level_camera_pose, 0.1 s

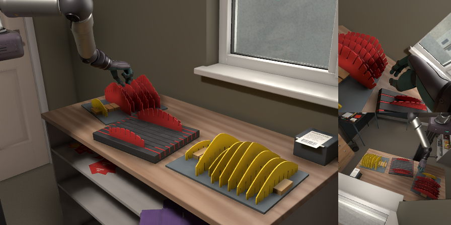R -213 455 1530, 24 95 19, 73 -30 61, 9, tips 15 35 124, 24 59 125, 6 59 125, -10 40 66, -21 39 59. Base. Camera 632, -1 37 93, 100 4 0
R447614632524595519573470561009t500500500i500500500m500500500r500500500l500500500 B500500500

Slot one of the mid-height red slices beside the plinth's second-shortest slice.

R445611650527594520575466557009
